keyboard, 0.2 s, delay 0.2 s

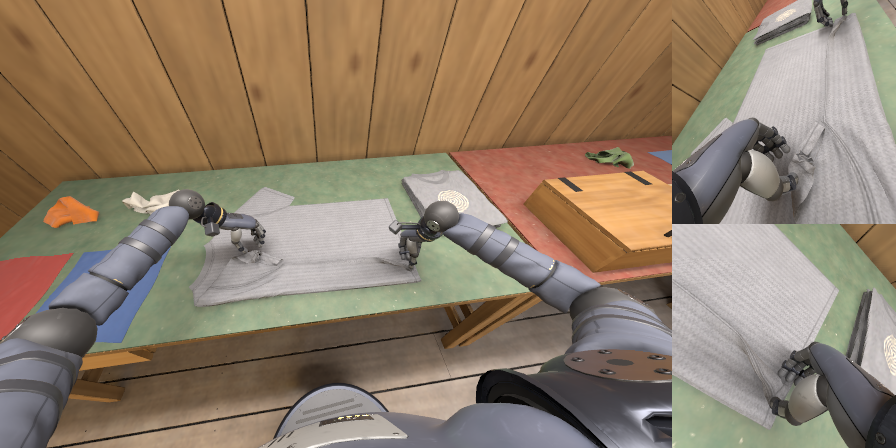R 224 593 382, 5 93 -37, -13 37 92, 31, tips 15 24 124, 21 70 125, 4 70 126, -13 70 122, -28 72 109. L -264 570 419, 2 99 -17, -77 -9 -63, 30, tips 15 -24 124, 21 -70 125, 4 -69 125, -13 -70 122, -28 -71 109. Base. Head -12 48. Camera 1427, 0 74 67, 100 0 0

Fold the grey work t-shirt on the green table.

R> d1 f1 w7 i5 j1 x1 L> d2 s19 i3 x1
